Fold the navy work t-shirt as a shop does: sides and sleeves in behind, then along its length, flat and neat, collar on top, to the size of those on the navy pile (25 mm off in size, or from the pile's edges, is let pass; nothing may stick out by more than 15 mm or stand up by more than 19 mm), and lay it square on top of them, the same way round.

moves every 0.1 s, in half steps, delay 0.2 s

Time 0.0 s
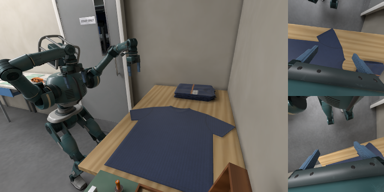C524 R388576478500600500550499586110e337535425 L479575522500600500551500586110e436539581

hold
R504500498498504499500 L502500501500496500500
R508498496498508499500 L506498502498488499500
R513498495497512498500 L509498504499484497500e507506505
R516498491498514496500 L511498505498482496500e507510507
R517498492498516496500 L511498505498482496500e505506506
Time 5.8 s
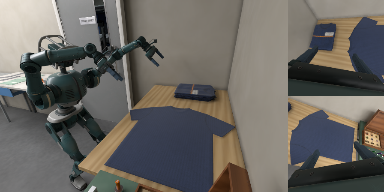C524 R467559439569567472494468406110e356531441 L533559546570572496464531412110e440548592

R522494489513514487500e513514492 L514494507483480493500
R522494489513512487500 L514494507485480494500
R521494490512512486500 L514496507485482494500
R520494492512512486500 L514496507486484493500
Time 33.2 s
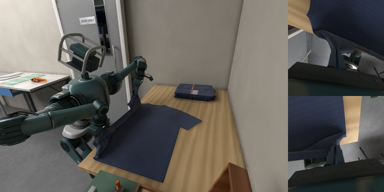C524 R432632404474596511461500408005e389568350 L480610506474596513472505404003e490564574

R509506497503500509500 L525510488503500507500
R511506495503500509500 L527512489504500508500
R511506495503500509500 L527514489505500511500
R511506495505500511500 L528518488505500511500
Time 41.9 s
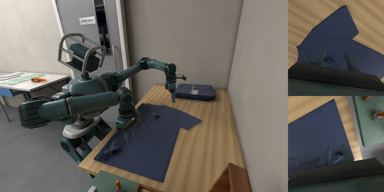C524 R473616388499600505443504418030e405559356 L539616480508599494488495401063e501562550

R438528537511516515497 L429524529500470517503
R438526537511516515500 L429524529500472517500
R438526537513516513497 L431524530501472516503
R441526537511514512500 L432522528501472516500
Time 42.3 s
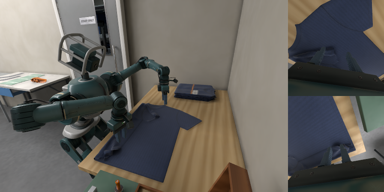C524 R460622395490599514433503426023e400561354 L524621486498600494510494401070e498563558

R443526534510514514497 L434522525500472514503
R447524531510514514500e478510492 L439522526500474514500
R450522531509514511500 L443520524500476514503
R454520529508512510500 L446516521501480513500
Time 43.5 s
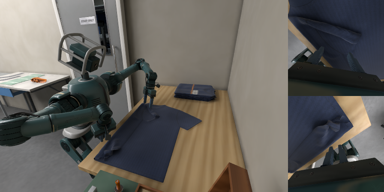C524 R438632409478593530420500441016e389569350 L499629497481598491544500410076e491569574

R502510501500496500500 L499510497
R502518504498490499500 L498522496
R504526505498486499500 L496532492
R504530505498486499500 L497536491
R505534506498484499500 L498540489
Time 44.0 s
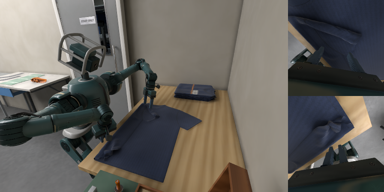C524 R438635409477593528423500436016e392569350 L499633496481598491544500410076e492570573

R504536508498482499500 L496542488
R504536508498482499500 L496542488
R503534507499484497500 L498540489
R504528505499486497500 L498534492
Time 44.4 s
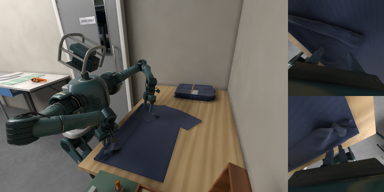C524 R439642411474593524431500428016e399569351 L498641493481598491544500410076e495572570

R502522504498490499500 L499526494
R504512498498494499500 L504514498
R505506489e496516495 L509506504
R505502482500500500500e487522491 L514500507
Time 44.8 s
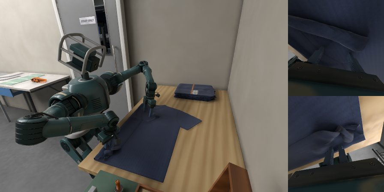C524 R440647411473594521438500422016e403570351 L498648492481598491544500410076e497574568

R506500477e486520493 L518500510
R509500477 L519500511e495496507
R510500475 L521500512
R509502472 L522498510
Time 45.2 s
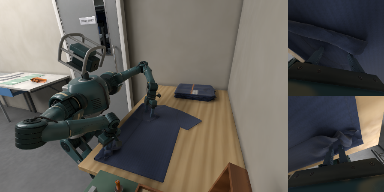C524 R441648407473594521438500422016e401574350 L502648493481598491544500410076e496574569

R508502471 L524500511
R509502470 L525500513
R510502468 L527500514
R513502467 L527500514
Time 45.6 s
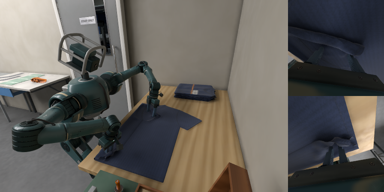C524 R443648402473594521438500422016e398575349 L506648496481598491544500410076e495574570

R512502469 L527502514
R510502468 L527502514
R510502468 L527500514
R510502468 L525498513
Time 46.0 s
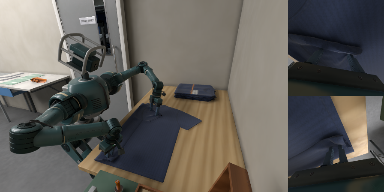C524 R445648395473594521438500422016e397576349 L512648498481598491544500410076e495575571

R510502471 L523500513
R509500472 L523500513
R508500474 L523500513
R507500476 L520500509
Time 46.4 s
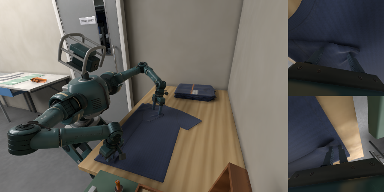C524 R447649389473594521438500422016e396577348 L517648501481598491544500410076e495576572

R508502478 L519500508
R506502480 L514500507
R506498485 L512498508
R507486493 L511486505
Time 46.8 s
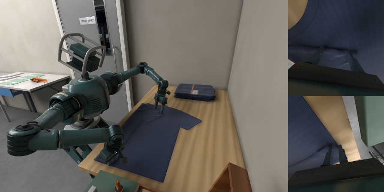C524 R449649384473594521438500422016e395578348 L521648503481598491544500410076e495577572

R509472501 L509470504
R508458506 L508454503
R508448506e504476505 L509446504e492478502
R510446507 L509444504
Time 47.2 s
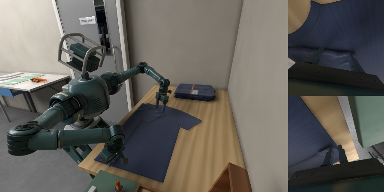C524 R450645382473594521438500422016e395576349 L523643504481598491544500410076e494575573

R512448508 L509444504
R508454506 L509452504
R507462505 L508460503
R505480503 L503478502
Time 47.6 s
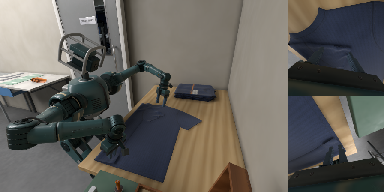C524 R453633384473594521438500422016e396572350 L525630506482598491544500410076e493571573

hold
hold
R498500499
L500500500
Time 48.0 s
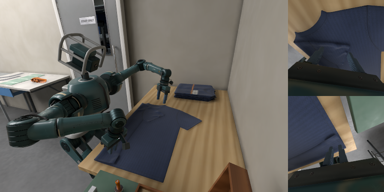C524 R453630384473594521438500422016e397571350 L526628506481598491544500410076e493571573

R500492500e500488500 L500492500e500490500
R500478500e502476501 L500478500e500476500
R500464500e500462500 L500464500e500462500
R500454500e500454500 L500454500e500454500
